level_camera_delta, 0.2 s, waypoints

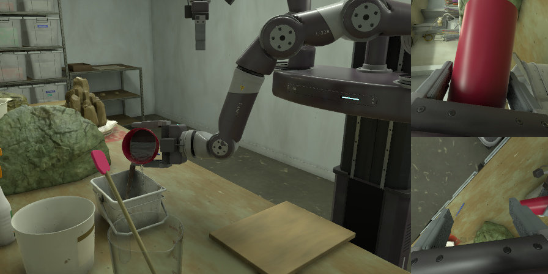R -16 59 1151, 0 100 -1, 2 -1 -100, 94. L -170 291 896, -96 9 28, 2 97 -23, 86. Camera 455, 0 29 96, 100 0 0

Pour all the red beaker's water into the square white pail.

R500500500 L500500499502500501494
